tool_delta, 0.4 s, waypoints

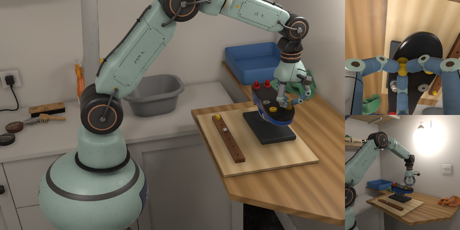R 318 637 1241, 1 100 0, -98 1 18, 13, tips 0 -14 132, 13 7 131, -12 7 132. Base. Camera 1690, -3 46 89, 100 7 0

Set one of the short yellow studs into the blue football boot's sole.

R500500504500500502487t500502499i497497498m503498498
